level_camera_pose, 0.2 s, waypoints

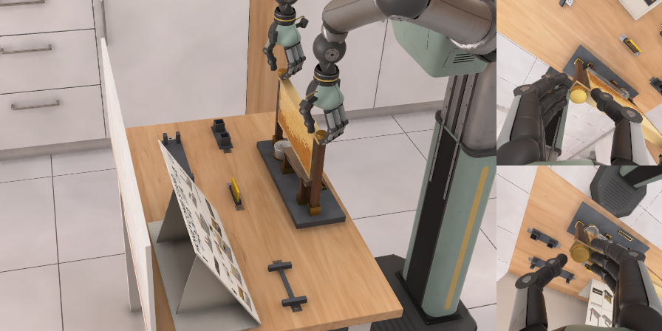R 127 977 1817, 0 100 0, 77 0 -64, 37, tips 0 -28 145, 23 26 147, 0 26 147, -23 25 146. L 211 978 1496, 0 100 1, -74 0 67, 36, tips 0 28 145, 23 -26 146, 0 -26 147, -23 -26 147. Base. Camera 1266, 2 59 81, 100 -3 0
R532744704500600500577500436037t500500500i500500500m500500500r500500500 L553744624500600501426500567036t500500500i500500500m500500500r500500500 B500500500

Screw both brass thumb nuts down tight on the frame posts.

R532744704501600500597500478037r500499500 L553744623500600501404500526036t500501499i500501500r500500501
